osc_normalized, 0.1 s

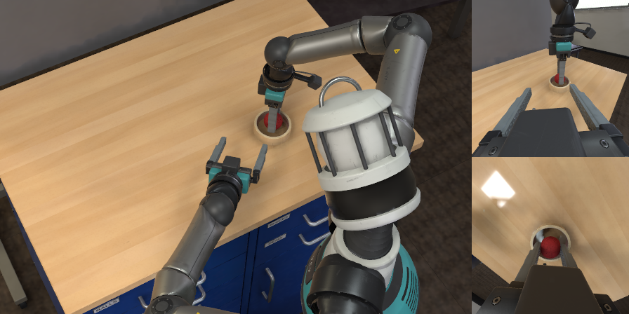R 244 -459 43, -2 2 -100, 2 -100 -2, 39. L 283 -314 119, 0 -94 -35, -100 -3 8, 80. Camera 102 622 1521, 11 -54 -83, -96 -26 4

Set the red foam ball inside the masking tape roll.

[0.003, -0.004, -0.032, 0.000, 0.000, 0.000, 0.04, 0.000, 0.000, 0.000, 0.000, 0.000, 0.000, -0.99]
